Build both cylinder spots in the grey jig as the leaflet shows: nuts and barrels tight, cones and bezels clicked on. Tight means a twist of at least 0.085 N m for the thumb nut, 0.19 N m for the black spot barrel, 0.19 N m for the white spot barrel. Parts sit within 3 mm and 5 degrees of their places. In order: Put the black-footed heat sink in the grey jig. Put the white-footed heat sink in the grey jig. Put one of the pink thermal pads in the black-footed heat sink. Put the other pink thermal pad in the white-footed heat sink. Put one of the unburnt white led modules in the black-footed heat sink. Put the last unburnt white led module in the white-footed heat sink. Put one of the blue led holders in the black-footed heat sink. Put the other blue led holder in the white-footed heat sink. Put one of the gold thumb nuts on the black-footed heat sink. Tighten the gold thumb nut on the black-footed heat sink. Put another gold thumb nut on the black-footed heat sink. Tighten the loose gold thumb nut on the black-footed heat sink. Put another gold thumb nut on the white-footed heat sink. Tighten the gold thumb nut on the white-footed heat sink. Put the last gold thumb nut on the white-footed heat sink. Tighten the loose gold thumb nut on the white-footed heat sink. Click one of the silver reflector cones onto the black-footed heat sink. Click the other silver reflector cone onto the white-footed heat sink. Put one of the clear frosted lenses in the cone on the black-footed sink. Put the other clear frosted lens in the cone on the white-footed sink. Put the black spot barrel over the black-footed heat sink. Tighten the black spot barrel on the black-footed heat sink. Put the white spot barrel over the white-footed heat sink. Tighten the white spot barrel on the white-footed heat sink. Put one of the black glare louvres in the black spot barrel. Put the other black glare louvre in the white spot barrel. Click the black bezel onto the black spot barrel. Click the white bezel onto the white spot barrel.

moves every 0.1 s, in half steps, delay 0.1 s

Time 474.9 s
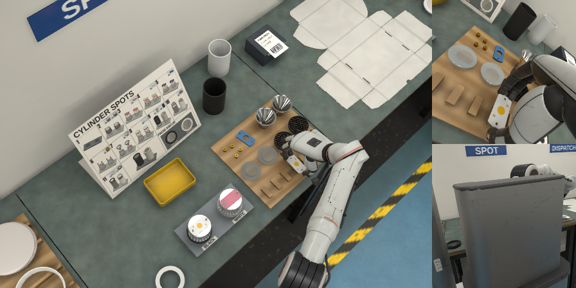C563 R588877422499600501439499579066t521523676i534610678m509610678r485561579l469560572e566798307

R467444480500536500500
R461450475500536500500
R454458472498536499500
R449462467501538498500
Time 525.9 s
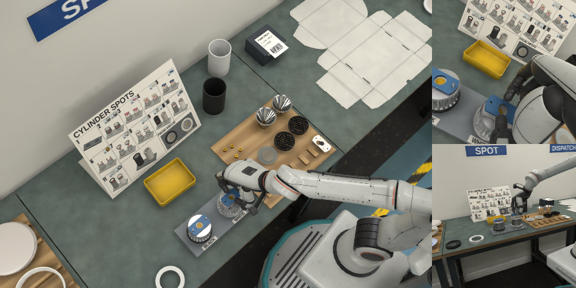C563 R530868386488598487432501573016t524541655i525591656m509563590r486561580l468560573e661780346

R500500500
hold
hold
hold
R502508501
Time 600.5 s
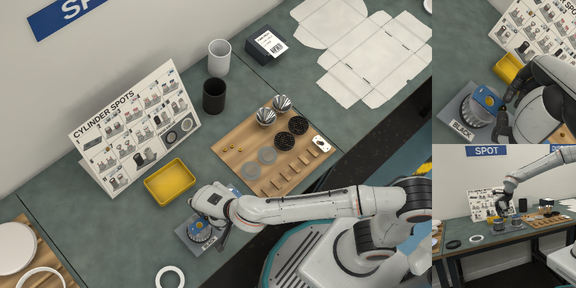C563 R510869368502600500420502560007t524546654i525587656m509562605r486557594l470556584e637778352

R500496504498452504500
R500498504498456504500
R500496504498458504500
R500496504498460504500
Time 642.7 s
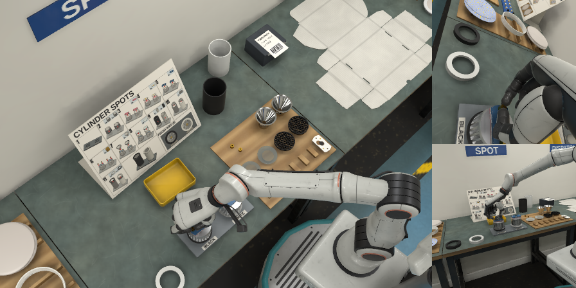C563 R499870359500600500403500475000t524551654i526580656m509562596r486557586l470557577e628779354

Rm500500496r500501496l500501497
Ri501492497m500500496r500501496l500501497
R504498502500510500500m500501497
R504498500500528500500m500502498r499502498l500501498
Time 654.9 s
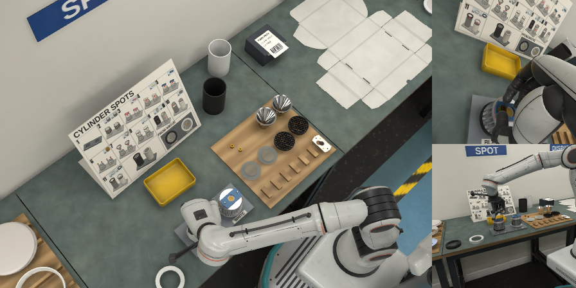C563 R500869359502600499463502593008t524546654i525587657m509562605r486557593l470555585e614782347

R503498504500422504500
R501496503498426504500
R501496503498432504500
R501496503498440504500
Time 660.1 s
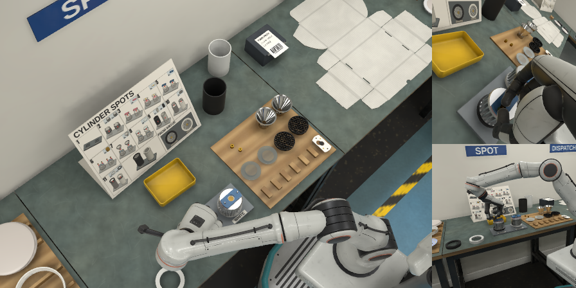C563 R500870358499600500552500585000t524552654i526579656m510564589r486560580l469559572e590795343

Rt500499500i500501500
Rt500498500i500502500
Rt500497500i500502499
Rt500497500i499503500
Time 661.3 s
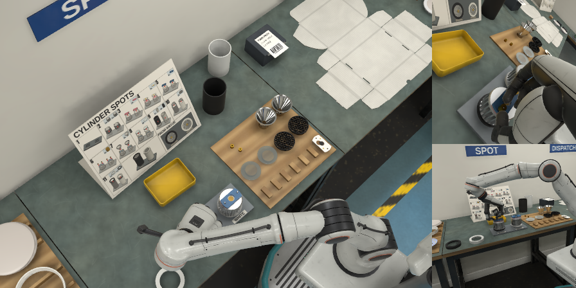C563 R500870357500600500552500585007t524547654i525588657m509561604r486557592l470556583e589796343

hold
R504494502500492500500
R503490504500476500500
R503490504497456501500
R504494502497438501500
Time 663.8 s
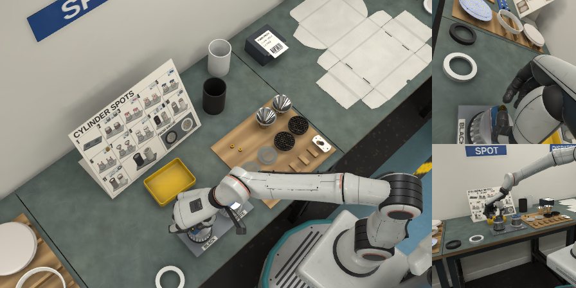C563 R499869359500600501403500477007t524547654i525588657m509561605r486557594l470555585e628779354

hold
Rt500502500i500497500
Rt500504500i500495500
Ri501495500
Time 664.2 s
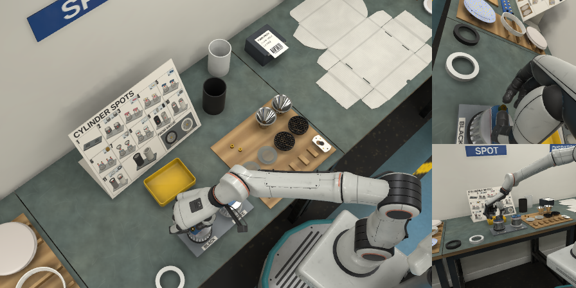C563 R499870359499600500403500475005t524548654i525586657m509561605r486557594l470555585e628779354

Rt500503501i501495500
Rt500503501i501495500
Rt500503500i500498500
Rt500501498i500497498m500500499r500500499l500500499
Rt501504496i501494496m500500496r500500496l501500496
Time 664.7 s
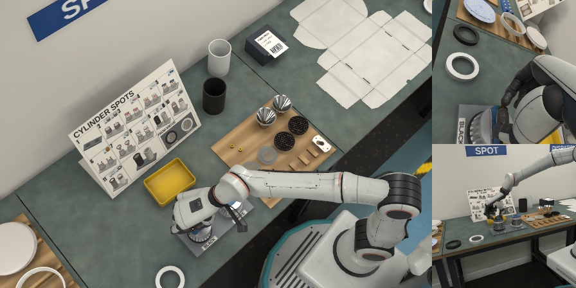C563 R499870359500600500403500475000t524551655i526581657m509561605r486557594l470555585e628779354

Rt501507496i501491495m500500495
Ri501493496m500500495r500500496l501501496
Rt501508497i501492496m500500495r500500496l501501496
Rm500500496r500500496
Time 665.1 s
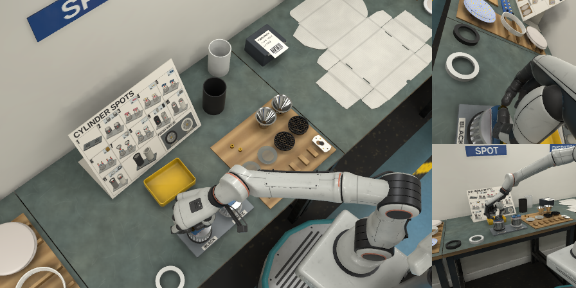C563 R499870359500600500403500475000t524552653i526580656m509562599r486557589l470556580e628779354

Rm500500496r500501496l500501497
R504498502500502500500m500500496r500501496l500501497
R504498502500518500500m500500496r499501496l500501497
R504500500500534500500m500501496r499501496l500501497
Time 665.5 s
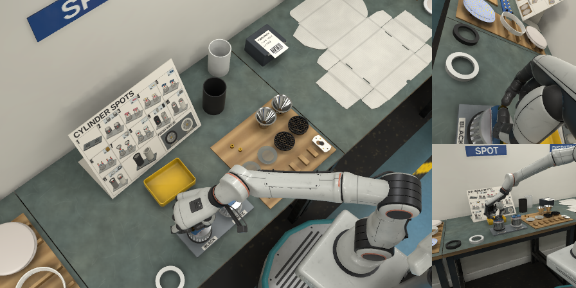C563 R499870359500600500403500478000t524552654i526580656m509562593r486558584l470558575e628779354

R504498500500542500500
R504498500500544500500m500502498r500502498l500501498
R504500500502542501500
R503498499502542501500
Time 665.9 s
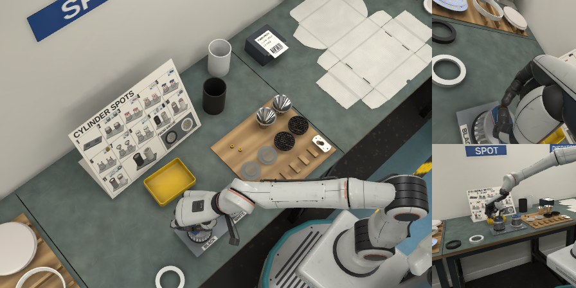C563 R499870359500600499400501509000t524552654i526580656m509563590r486559580l469559573e632778353

R503498499502542501500m500500499r499502499
R503500499502544501500
R503500499500550500500
R503500499500558500500
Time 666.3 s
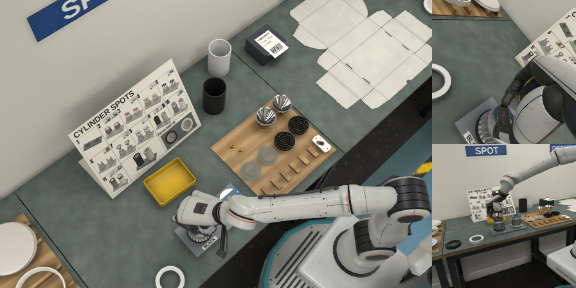C563 R500870359500600499409500542000t524552654i526580656m510564589r485561579l469559572e632778352

R503498499503564499500
R503498499503574499500
R503500499503584499500
R501500498501586498500
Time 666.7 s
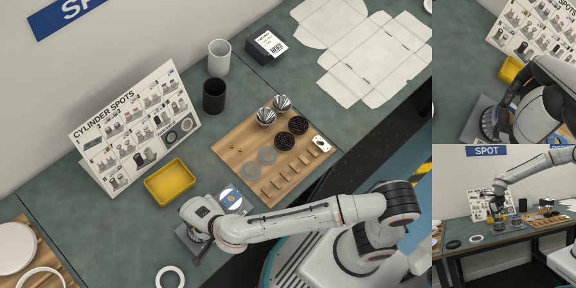C563 R500870359499600499443500582000t524552654i526580656m510564589r485561579l469559572e625779350

R501500498501588498500
R502498496502588496500
R502498496502588496500
R502500496499588497500
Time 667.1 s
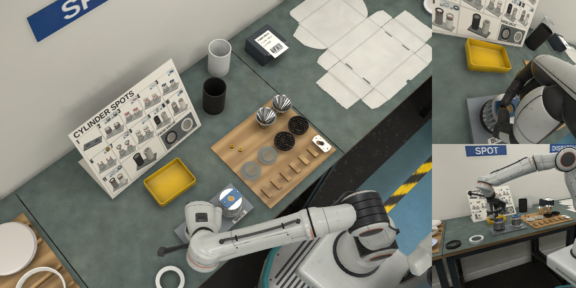C563 R500870358498600500507500600000t524552654i526580656m510564589r485561579l469559572e607785345

R501500498499582497500
R501500498499552497500
R501500498499518497500t501506498i501493497
Rt500502499i500498499
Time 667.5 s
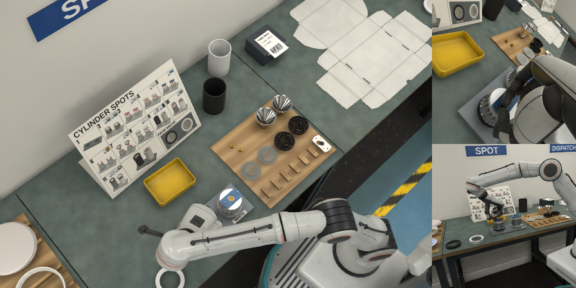C563 R500870358499600500552500585000t524552654i526580656m510564589r485561579l469559572e590795343

Rt500499500i500501500
Rt500498500
Rt500498500i500502500
Rt500497500i500502500
Rt500496500i499505499m500499503r500499502l500499502
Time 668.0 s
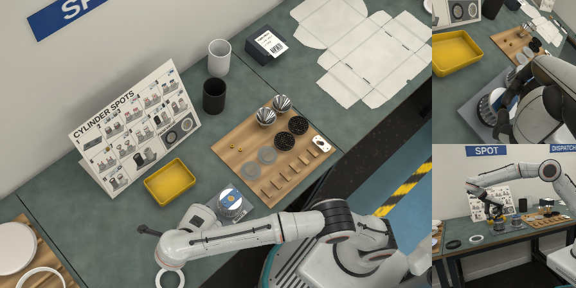C563 R500870358500600500552500585002t524550654i526582657m510564589r485561579l469559572e589796343

Ri499505500m500499508
Rt500498501m500497510r500497508l501497507
R502498501m499499510r500498506l501498505
Rm499500508l502497505
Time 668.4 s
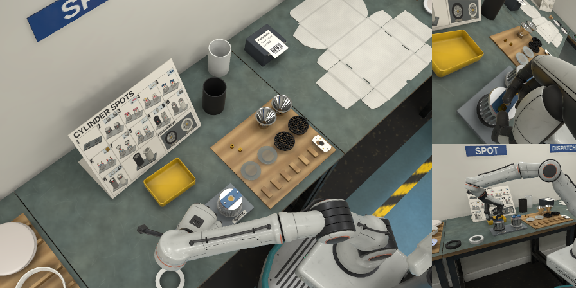C563 R500870358500600500552500585007t524546654i525587657m509561598r486558585l469556577e589796343

Ri500499500m500500503r500500503l501498504
Ri500499500m500501503
Rr500500503l501500502
Rr500500503l501501502
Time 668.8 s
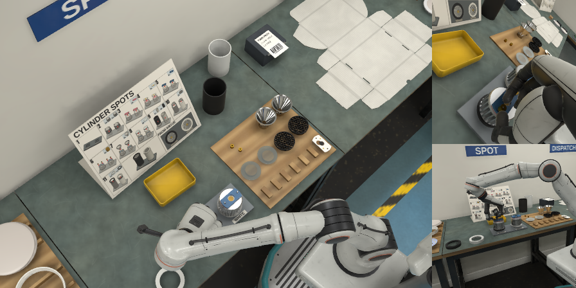C563 R500870358500600500552500585007t524546655i525588657m509561604r486558590l470554582e589796343

R502498501500498500500r500500503
R502494501500484500500m500500501r500500503l500501502
R504490502498468499500
R504490502497446501500
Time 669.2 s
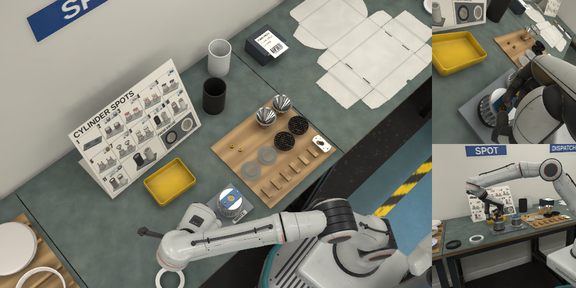C563 R500870358500600500544500590007t524546655i525588657m509562605r486558593l470555584e590795343

R503494504499430502500
R504496502499424502500
R504496502499420502500
R503496504500420504500
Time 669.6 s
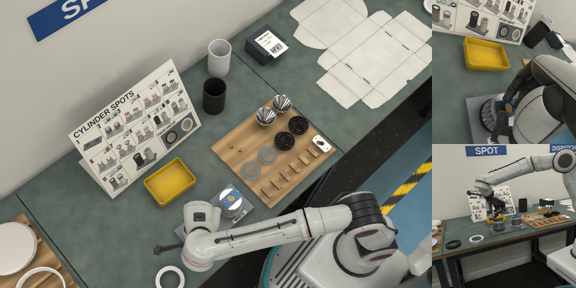C563 R500869359501600499493501600007t524546655i525588657m509561605r486558594l470555585e604786345

R501496503500420504500
R501498503498420504500
R501496503498424504500
R503496504498428504500
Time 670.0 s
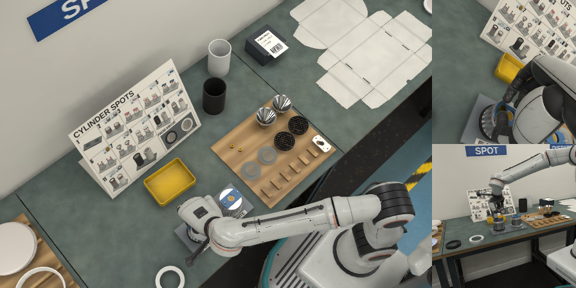C563 R500869359502600499437501578007t524546655i525588657m509562605r486558594l470555585e622780349

R502496501498432504500
R501496503498440504500
R501496503498448504500
R501496503498454504500
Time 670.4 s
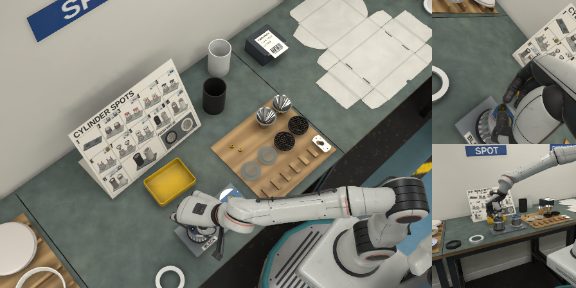C563 R499869359501600500408501538007t524546655i525588657m509562605r486558594l470555585e631778351

R501498503498456504500
R500498504497456501500
R500498504497458501500
R501498503497458501500
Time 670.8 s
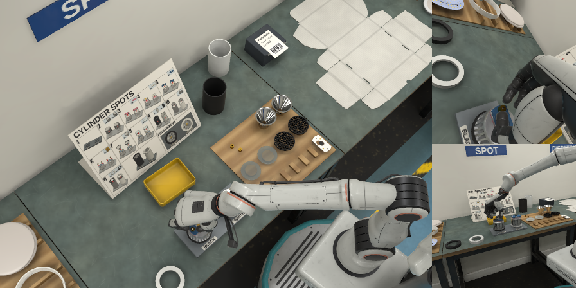C563 R499869359501600500400501505007t524546655i525588657m509562605r486558594l470555585e632778353

R501500503499460502500
R499504502499466502500
R500504500499478502500
hold
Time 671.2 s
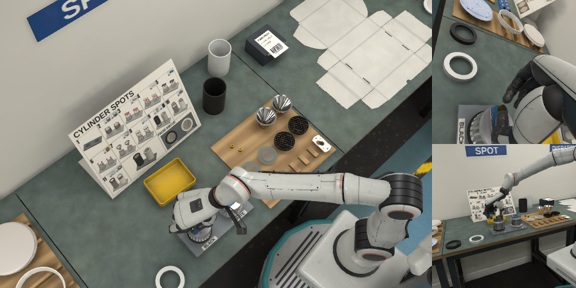C563 R499869359500600501403500477007t524546655i525588657m509562605r486558594l470555585e629779354

hold
R502500501498500499500
Rt501505500i501495500
hold
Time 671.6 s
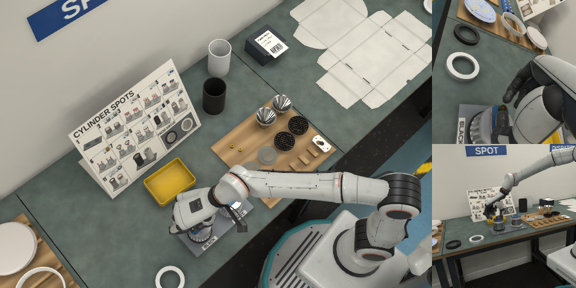C563 R499870359500600500403500475007t524547655i525587657m509562605r486558594l470555585e628779354

Rt500504500i500495500
Rt500498500i501495500
Ri501495500
Rt500499500i500499499
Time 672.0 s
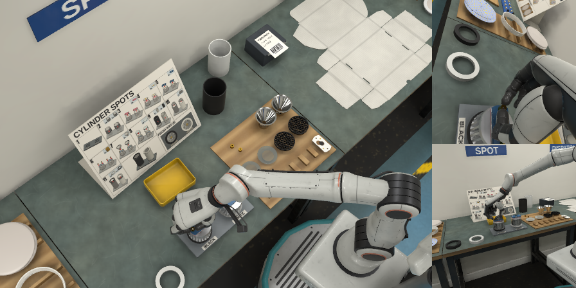C563 R499870359500600500403500475001t524549655i526581657m509562605r486558594l470555585e628779354

Rt500504498i500497497m500500498r500500498l500500499
Rt501507497i501495496m500499495r500500496l501500496
Rt500505498i500496498r500500496l501501496
Ri500496499m500500495r500500496l501501496
Rm500500495r500500496l501501496
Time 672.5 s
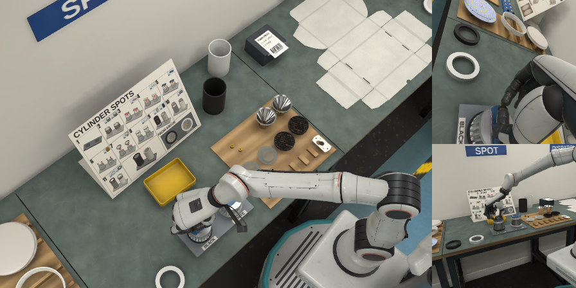C563 R499870359500600500403500475000t525551654i526580656m509561601r486558590l470556581e628779354

Rt501504499i501495498m500500496r500501496
Rt501505499m500500496r500501496l500501497
R504498502500510500500i501494497m500500496r500501496l500501497
R505498503500528500500t501506498m500500496r500501496l500501497
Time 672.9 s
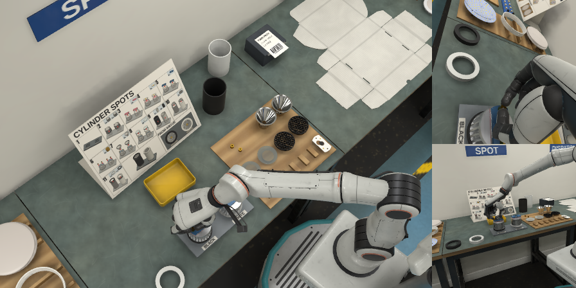C563 R499870359500600500403500475000t524551654i526579656m509561596r486558585l470557577e628779354

R506500501499540502500i501493497m500501496r500501496l500501497
R504500500499542502500t501507497
R504500500500542500500t501508497i502491496m500502498r499502498l500501498
R504500500500542500500
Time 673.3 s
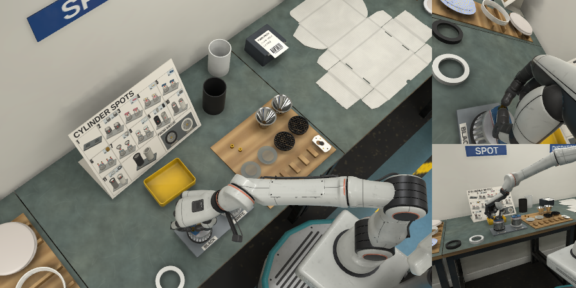C563 R499870359500600499400500501000t525552654i526580657m509562590r486559581l469559573e631778353

R504500500502542501500
R503500499503544499500r500501499
R503500499503546499500
R503500499503554499500
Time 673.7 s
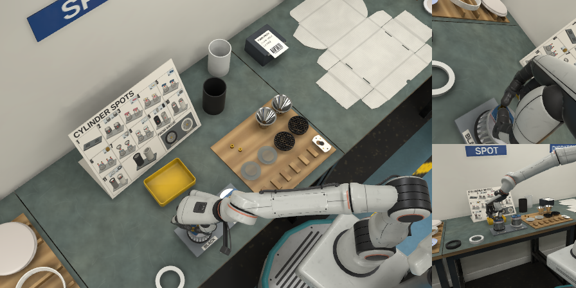C563 R499870359500600499406500534000t524552654i526579657m509563589r486561580l469559572e632778352

R503500499500560500500
R503500499500568500500
R504500497503580499500
R502500496504586497500
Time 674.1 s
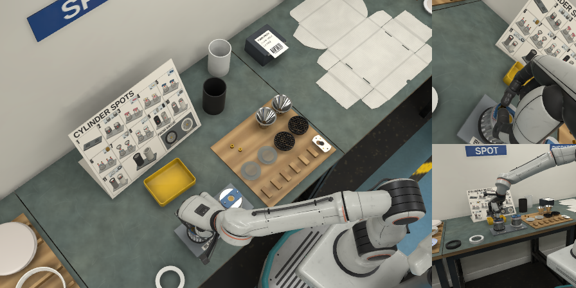C563 R500870359499600499431500572000t524552654i526579657m509563589r486561579l469559572e627779350

R502500496502586496500
R502500496501588498500
R502500496501590498500
R502500496500588496500
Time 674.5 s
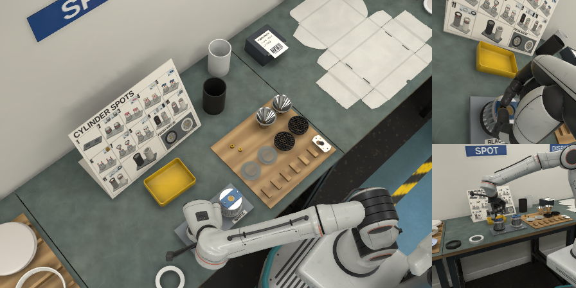C563 R500870359498600500490500599000t524552654i527579657m509564589r486561579l469559572e609784345

R501500498500588496500t501509496i501490494
R499502497499568497500
R499502497499532497500
Rt501505498i501495497
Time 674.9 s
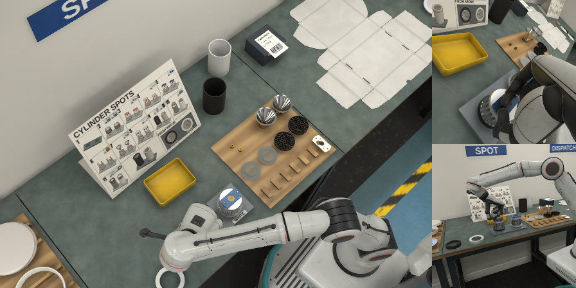C563 R500870358499600500549500587000t524552654i526579657m509564589r486561579l469559572e591794343

Rt501500500i500500501
Rt500499500i500501500
Rt500498500i500502500
Rt500497500i500502499
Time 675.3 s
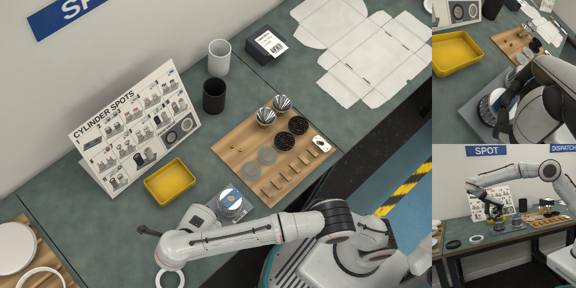C563 R500870358500600500552500586000t524551654i526581657m509564589r486561579l469559572e589796343

Rt500497500i500502500
Rt500495500i499506500m500499506r500498505l501498505
Rt500497500i499507499m500498510l500498504
Rt500499500i499504499m500498510r500498509l501498508
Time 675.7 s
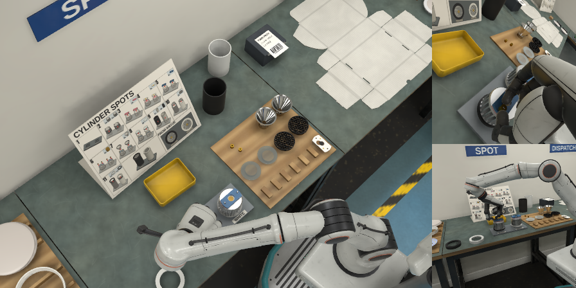C563 R500870358500600500552500586006t524547654i525586657m509562593r486560582l469558575e589796343

Ri500501500m499500508r500498507l501499504
Ri500499500m500500503r500500505
Ri500498500m500500503r500500503l500500502
Rm500500503r500500503
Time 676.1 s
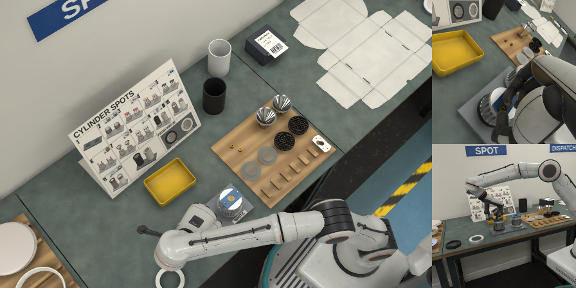C563 R500870358500600500552500586007t524546654i525588656m509561602r486558590l470556580e589796343

Ri500499500l500500502
Rr500499502l500500502
R504496502499492502500m500501501l501500502
R504492502497478501500
R504488502498458499500l501499501
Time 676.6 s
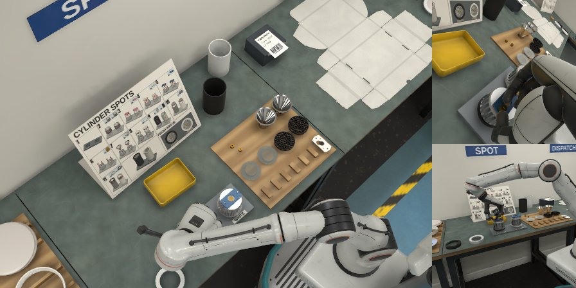C563 R500870358500600500550500587007t524546654i525587656m509561605r486557594l469556583e590795343

R504492502500436500500l500499501
R504496502499426502500
R503496504499422502500
R503496504499420502500
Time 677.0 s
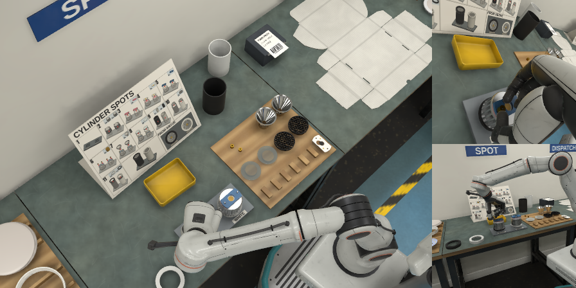C563 R500869358501600499508501600007t524546654i525587656m509562605r486557594l470555584e602787344

R504496502500422504500
R502496501500422504500
R501496503498422504500
R501496503498424504500
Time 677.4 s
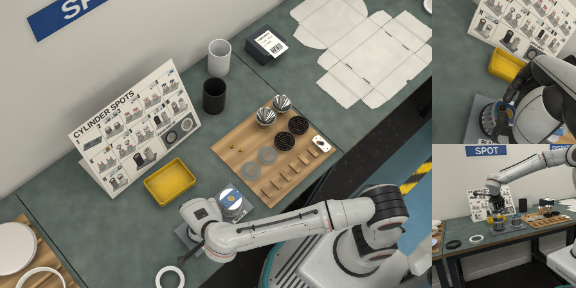C563 R500869359502600500450501586007t524546654i525587656m509562605r486557594l469555584e620781348

R501496503498430504500
R501498503498436504500
R500498504498444504500
R500496504498452504500
